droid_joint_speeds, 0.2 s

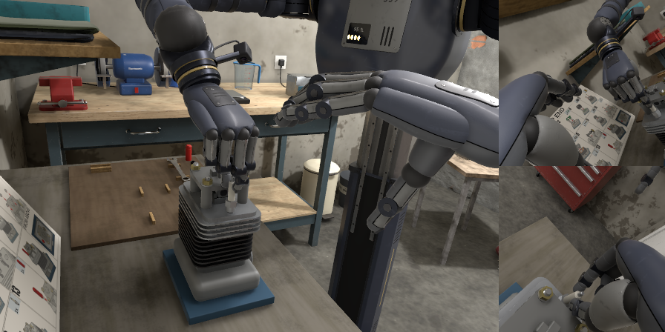R joints 88 28 -103 90 107 -40 -29, 529 9 1069, 1 5 -100, 15 99 5, 0, tips 13 38 123, 17 57 125, 6 44 68, -10 40 60, -21 40 54. L joints 51 36 -27 63 120 -87 -75, 594 195 1167, 3 -65 -76, -4 76 -65, 96, tips 15 12 123, 21 -106 124, 4 -107 125, -13 -107 121, -28 -103 103. Torso joints 844. Base. Camera 895 335 1286, -72 -58 -36, -65 76 7

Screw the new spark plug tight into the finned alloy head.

[0.71, -0.07, -0.92, 0.48, -0.89, 0.86, 2.06, 1.00, 0.000, 0.000, 0.000, 0.000, 0.000, 0.000, 0.000, 0.000, -0.005, 0.000, 0.003, -0.007, -0.002, 0.001, -0.007, 0.03, -0.01, 0.00, 0.01, -0.01, 0.00, 0.04, 0.00, 0.000, 0.000, 0.000, 0.000, 0.000, 0.000, 0.000, 0.000, 0.000, 0.000, 0.000, 0.000, 0.000, 0.000, 0.000, -0.017, 0.000, 0.000, 0.00]
